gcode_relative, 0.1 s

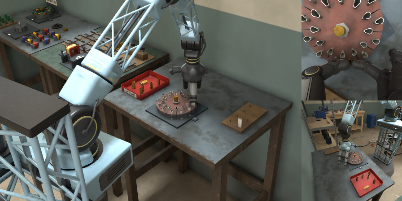R 777 26 871, 0 0 -100, 84 54 0, 3, tips 0 -16 159, 30 101 174, 0 10 162, -30 102 174. Camera -485 -715 1814, 66 52 -54, 58 -81 -7

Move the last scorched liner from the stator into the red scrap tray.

G91 G1 X0.0 Y0.1 Z1.2 A0.0 B0.0 C0.0 S0.0
